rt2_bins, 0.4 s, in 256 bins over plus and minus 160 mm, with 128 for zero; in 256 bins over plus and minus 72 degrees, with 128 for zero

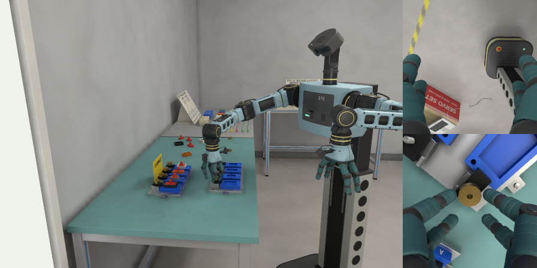R 593 -117 62, 0 0 -100, -23 97 0, 30, tips 18 -23 131, 19 23 131, -19 24 131, -19 -23 131. L 373 400 198, 0 0 -100, 0 -100 0, 112, tips 19 66 131, 19 -66 131, -19 -66 131, -19 66 131. Base. Camera 1130 1126 621, -35 -90 -25, -93 37 -3

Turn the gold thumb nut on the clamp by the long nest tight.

0 118 136 128 129 127 217 185 128 128 128 128 128 128 128 128 128 128 128 128 128 128 128 128 128 128 0 128 128 128 128 128 128 128 128 128 128 128 128 128 128 128
